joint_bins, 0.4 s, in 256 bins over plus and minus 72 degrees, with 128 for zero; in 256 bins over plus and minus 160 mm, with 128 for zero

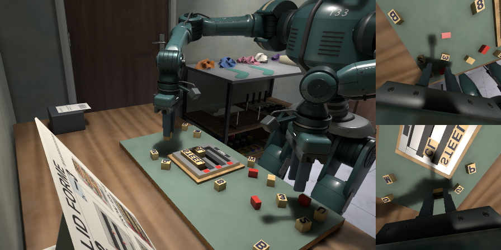R joints 88 28 -104 80 -89 75 -79, 528 -141 92, 0 -1 -100, 75 66 0, 23. L joints 96 54 -113 113 -94 72 23, 413 234 104, 0 0 -100, -58 -81 0, 32. Torso joints 438. Base. Camera 868 521 423, -48 -79 -39, -86 51 4

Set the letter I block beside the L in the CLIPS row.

130 115 126 139 127 126 202 32 129 128 128 128 129 129 128 74 125 128 128 128
